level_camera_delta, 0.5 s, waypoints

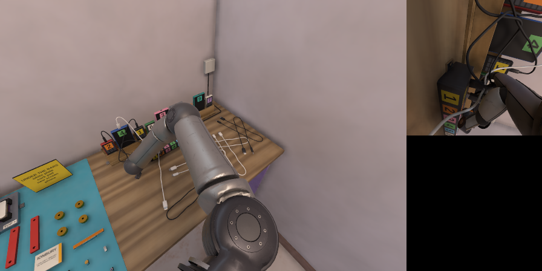R -215 599 508, 57 58 59, -61 -18 77, 36, tips 13 8 93, 12 76 92, 6 37 62, -8 34 56. Base. Head -63 46. Camera 1492, 0 72 69, 100 0 0

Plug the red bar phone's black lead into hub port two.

R491489493500500500498t500500499i500495501m500500500r500501500 B500500500
